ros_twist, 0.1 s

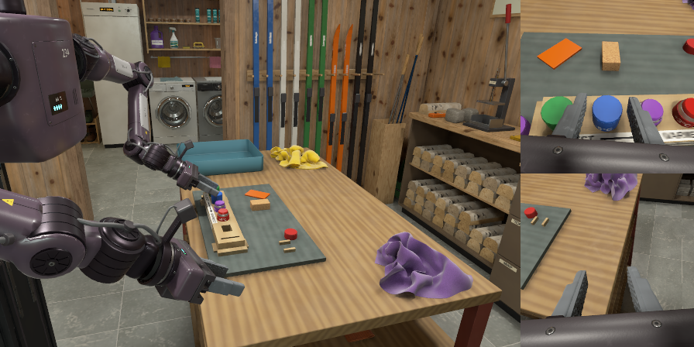R 485 -292 1033, 71 42 -57, 50 -86 -1, 45. L 425 278 952, 83 8 -55, 9 -100 0, 46. Base. Camera 505 -786 1414, 6 93 -36, 100 -6 1

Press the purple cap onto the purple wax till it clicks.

right_twist: {linear: {x: 0.000, y: 0.000, z: 0.000}, angular: {x: 0.00, y: 0.00, z: 0.00}}
right_gripper: {position: 0.045}
left_twist: {linear: {x: -0.041, y: 0.044, z: 0.097}, angular: {x: 0.05, y: 0.12, z: -0.48}}
left_gripper: {position: 0.051}
cmd_vel: {linear: {x: 0.000, y: 0.000}, angular: {z: 0.00}}
